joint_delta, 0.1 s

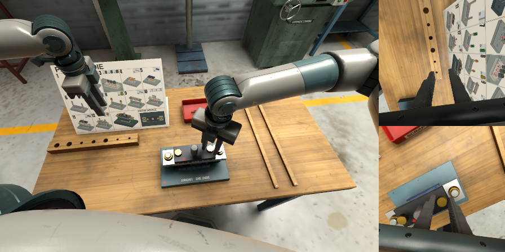R joints 87 16 -101 127 -100 82 -51, 402 -1 143, 0 0 -100, -29 -96 0, 32. L joints 108 74 -114 127 90 -81 -20, 449 401 208, 0 0 -100, 95 31 0, 34. Torso joints 849. Base. Head 12 56. Camera 125 17 682, 55 11 -83, 20 -98 0

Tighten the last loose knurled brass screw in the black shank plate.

R519496481498508477134500 B500500500
